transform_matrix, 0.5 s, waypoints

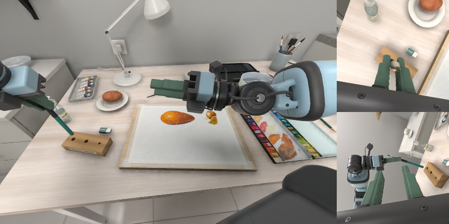R 493 -104 248, 54 84 0, 45 -29 -85, 32. L 598 182 195, 41 -9 -91, -13 -99 4, 11. Base. Head -21 45. Camera 229 -29 437, 66 -25 -71, -36 -93 0
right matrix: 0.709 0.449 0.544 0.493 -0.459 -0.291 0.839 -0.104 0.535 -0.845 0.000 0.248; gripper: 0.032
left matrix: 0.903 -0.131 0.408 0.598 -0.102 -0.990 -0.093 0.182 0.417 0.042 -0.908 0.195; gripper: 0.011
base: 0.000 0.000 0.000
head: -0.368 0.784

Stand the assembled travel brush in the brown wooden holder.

right matrix: 0.710 0.449 0.543 0.492 -0.459 -0.291 0.840 -0.103 0.535 -0.845 0.000 0.248; gripper: 0.033
left matrix: 0.902 -0.126 0.413 0.603 -0.115 -0.992 -0.052 0.185 0.417 -0.001 -0.909 0.183; gripper: 0.000
